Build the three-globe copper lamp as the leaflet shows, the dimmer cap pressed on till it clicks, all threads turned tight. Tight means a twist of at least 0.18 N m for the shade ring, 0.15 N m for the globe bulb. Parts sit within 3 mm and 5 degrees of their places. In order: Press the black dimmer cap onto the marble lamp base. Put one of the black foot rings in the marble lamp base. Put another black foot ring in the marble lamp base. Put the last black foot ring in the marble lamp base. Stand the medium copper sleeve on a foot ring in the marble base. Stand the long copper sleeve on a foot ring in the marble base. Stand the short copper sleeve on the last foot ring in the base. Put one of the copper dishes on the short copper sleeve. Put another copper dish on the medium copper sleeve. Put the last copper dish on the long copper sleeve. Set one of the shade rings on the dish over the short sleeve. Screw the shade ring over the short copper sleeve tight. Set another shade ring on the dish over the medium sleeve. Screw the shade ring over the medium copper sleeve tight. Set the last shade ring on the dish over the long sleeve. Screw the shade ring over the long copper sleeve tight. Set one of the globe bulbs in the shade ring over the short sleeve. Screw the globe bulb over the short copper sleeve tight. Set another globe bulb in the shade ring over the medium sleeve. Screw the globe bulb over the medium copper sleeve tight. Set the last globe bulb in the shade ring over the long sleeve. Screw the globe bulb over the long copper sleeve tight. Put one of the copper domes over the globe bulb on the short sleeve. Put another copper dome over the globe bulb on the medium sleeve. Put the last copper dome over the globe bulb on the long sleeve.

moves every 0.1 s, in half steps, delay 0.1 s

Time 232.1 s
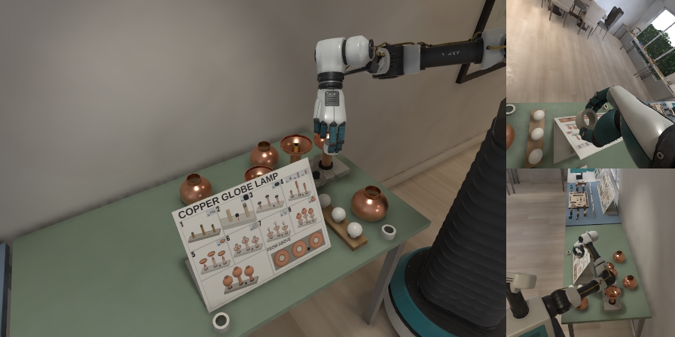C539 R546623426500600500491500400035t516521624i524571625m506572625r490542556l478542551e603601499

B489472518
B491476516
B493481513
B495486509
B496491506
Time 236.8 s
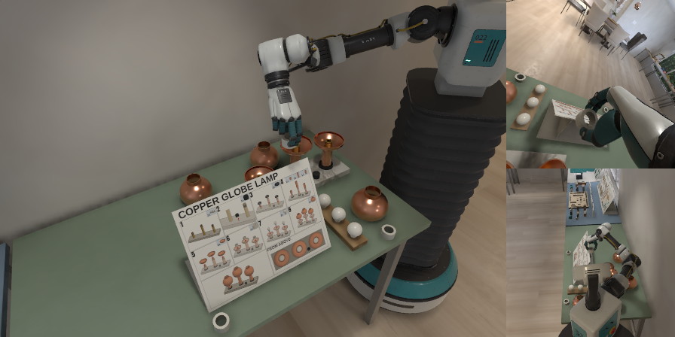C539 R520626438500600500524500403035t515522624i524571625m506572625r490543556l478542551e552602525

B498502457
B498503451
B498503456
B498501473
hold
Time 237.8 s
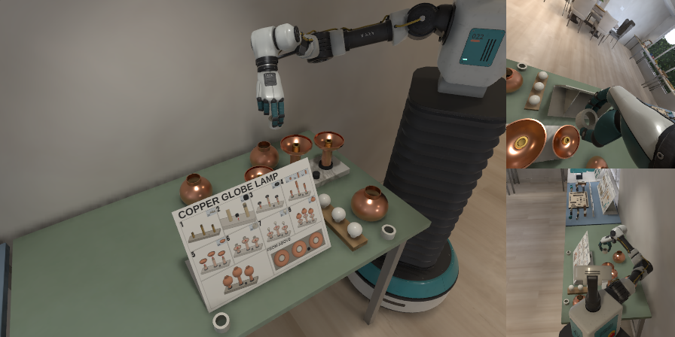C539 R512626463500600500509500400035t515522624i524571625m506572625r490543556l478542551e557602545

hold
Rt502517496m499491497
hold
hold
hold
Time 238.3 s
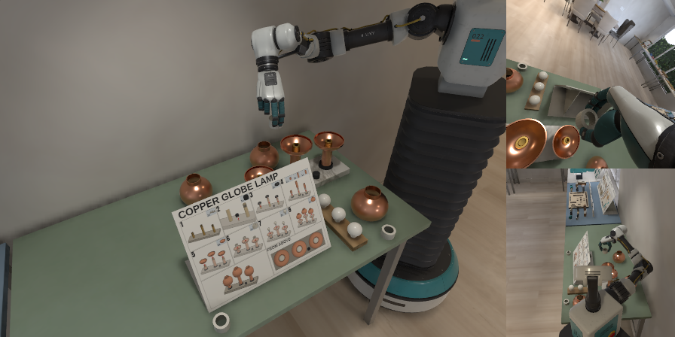C539 R512626464500600500509500400035t516522624i524572625m505572625r490543556l478542551e557602545

R504494500e499506497
Re498512495
Re495522491
R502494501e494528489
Re494532484
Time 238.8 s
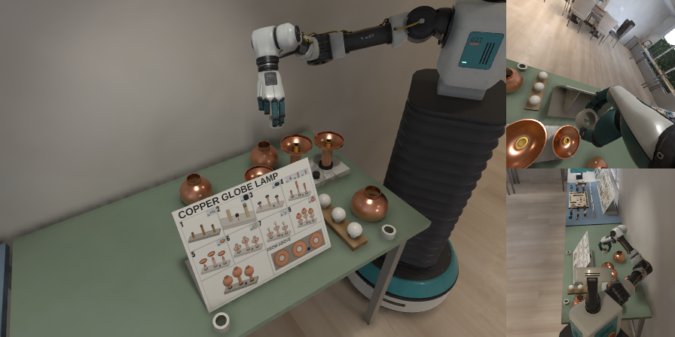C539 R512626464500600500509500400035t516522624i524572625m505572625r490543556l478542551e556604544

Rt500516496i500492498e495534482
Re494536480
Re494540480
Re493538477
Re494534478
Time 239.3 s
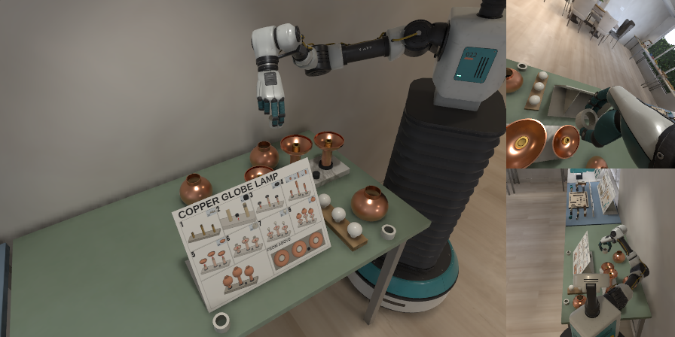C539 R512626464500600500509500400035t515521624i524571625m505572625r490543556l478542551e555613540

R503496499e495528481
Re496522485
hold
hold
hold
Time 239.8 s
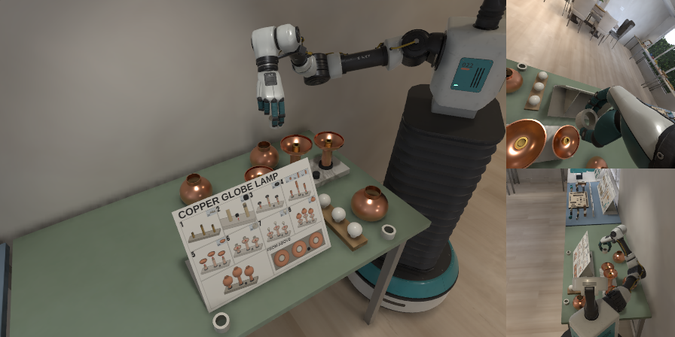C539 R512626463500600500509500400035t515521624i524571625m505572625r490543556l478542551e554619536

R504498502
hold
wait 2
R499510502
R495524502500498500500
R486552502500494500500
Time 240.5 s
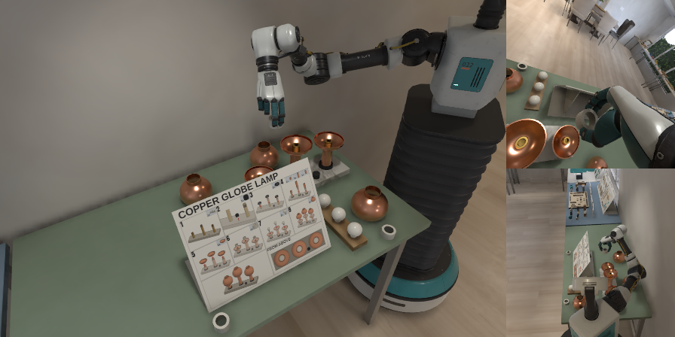C539 R512626464500600500509500400035t515521624i524571625m505572625r490543556l478542551e554619537

R477576503500492500500
R470604504500492500500
R464620506500492500500
R464630508499492502500
R466626509499490502500
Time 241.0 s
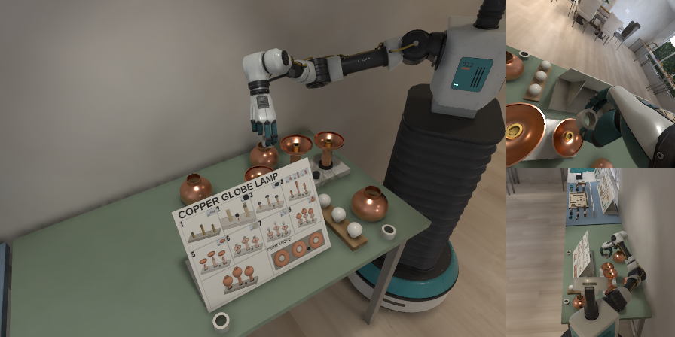C539 R505647464501600500514500401035t515521624i524571625m505572625r490543556l478542551e555625537

R473614508499492502500
R481596505500492500500
R490566502
R498540499
R504518502
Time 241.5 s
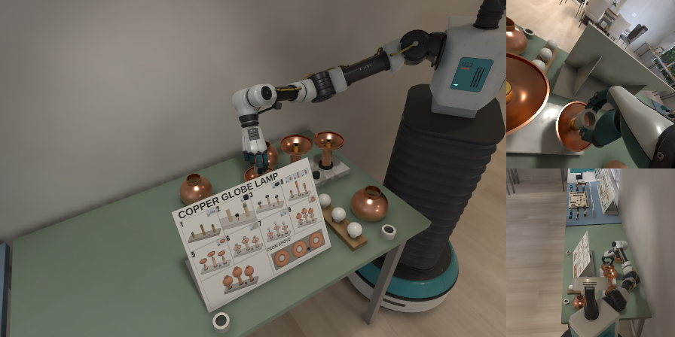C539 R498674466501600500521500402035t515521624i524571625m505572625r490543556l478542551e558634529

hold
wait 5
R504494502
hold
hold
hold
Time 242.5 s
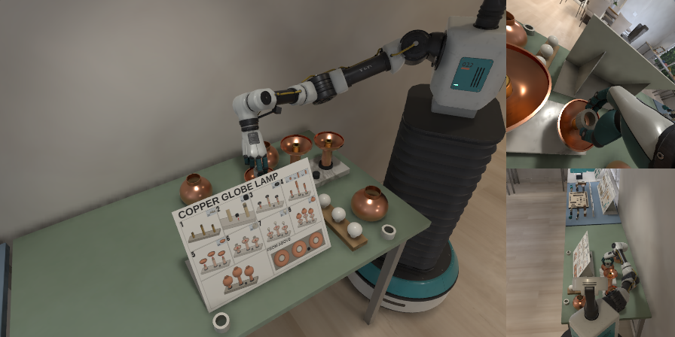C539 R498676466500600500521500402035t515521624i524571625m505572625r490543556l478542551e559635529

R504504502t501520495i498491498m501490497
R504514502501498503500t501522495i498490498m501489497
R504520502501492503500t501523494
R502520501499488502500
R503518499500484500500t502522494
R504520500500484500500
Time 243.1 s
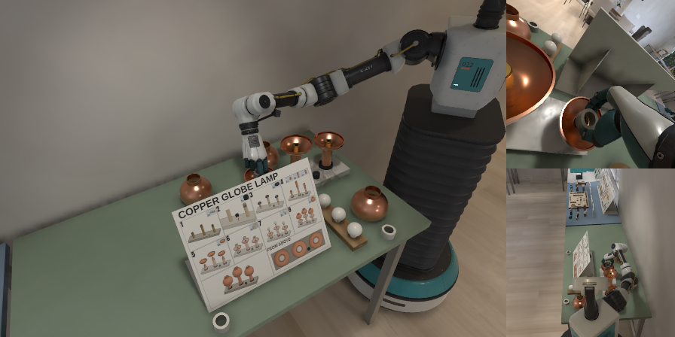C539 R498680466499600500525500403035t515522624i524571625m507572625r490543556l478542551e559636526

R504516500500486500500
R505514502500490500500
R505506502
hold
hold
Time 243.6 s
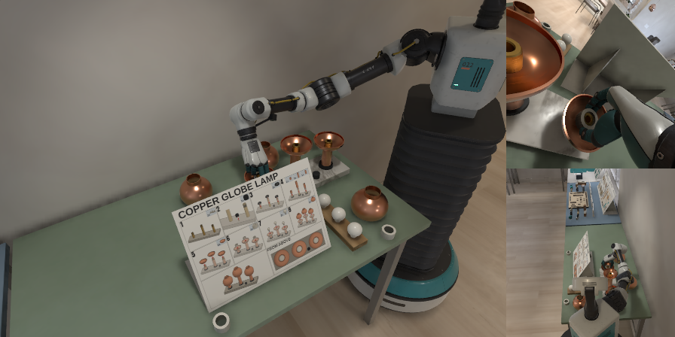C539 R498684466500600500535500406035t516522624i524571625m507572625r490543556l478542551e559636520

R502502501502518501500
R502502501502538501500
R504502502502560501500
R503502503500574500500
R503502503500582500500
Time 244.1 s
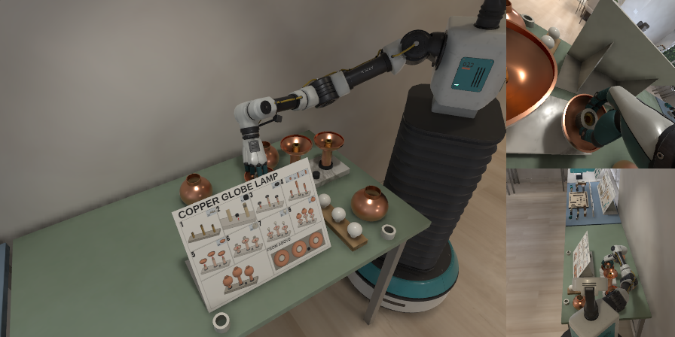C539 R498684466499600501514501401035t516521624i524571625m507572625r490543556l478542551e560638529

R504502502500582500500
R504502502500580500500
R502502501499582502500
R502502501499584502500
R504502502500588500500
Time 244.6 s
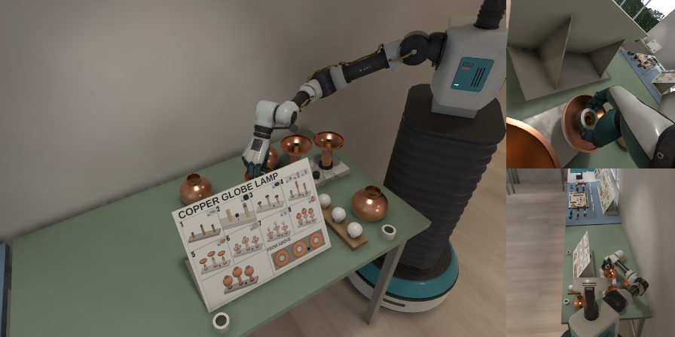C539 R498684466500600501449500414035t516522624i524571625m507572625r490543556l478542551e563639547

R502502501500594500500
R502502501500608500500
R502502501500610500500
R504502502502592501500
R504502502502562501500t500515497i499493499m499493498
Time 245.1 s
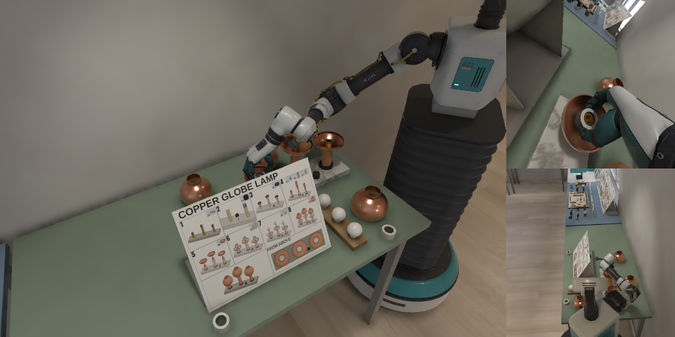C539 R498684466500600499402500478035t516521624i524571625m507571625r490543556l478542551e571655533

Rt500504500i500498500m500498500
R503502503500502500500t500499500i500502500m500502500
R503500503501478498500t501497500i500504500m501504500
R503498503501454498500t500495500i500506500m500505500r500500501l500499501
R502492501500420500500i500505500m500504500r500499502l500498503
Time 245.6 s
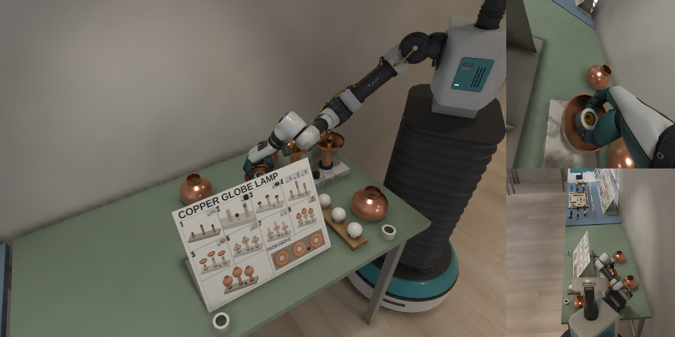C539 R498685466500600500400500499039t516519624i524573625m507574625r490543556l478542551e574658526

R504490500499398502500t499497500r500498506l501497504
R504490500499396502500t499500500r500499504l500499504
R504492500498402499500l500500502
R503494497498410499500r500498503l500500502
R503494499498414499500r500498504
